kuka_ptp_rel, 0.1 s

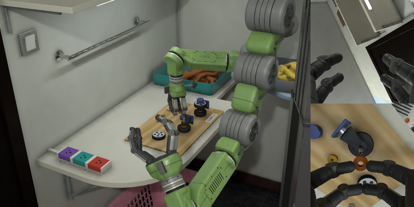R joints -4 -37 64 69 141 117 32, 394 -175 866, 0 0 -100, -38 92 0, 14, tips 18 -17 131, 18 13 131, -18 6 129, -18 -6 129. L joints 60 25 -5 54 -114 158 -25, 409 450 1153, 43 -53 73, 89 11 -45, 61, tips 19 39 147, 18 -39 147, -18 -39 147, -18 39 147. Torso joints 807. Base. Camera 233 1407 1697, 14 -89 -44, -99 -14 -4

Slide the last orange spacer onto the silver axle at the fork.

R: PTP_REL {A1 0.14, A2 -0.96, A3 -0.33, A4 1.05, A5 0.17, A6 -0.91, A7 0.36}
R: GRIP(0.0)
L: PTP_REL {A1 0.01, A2 -0.04, A3 0.02, A4 0.05, A5 0.03, A6 -0.02, A7 0.04}
L: GRIP(61.8)
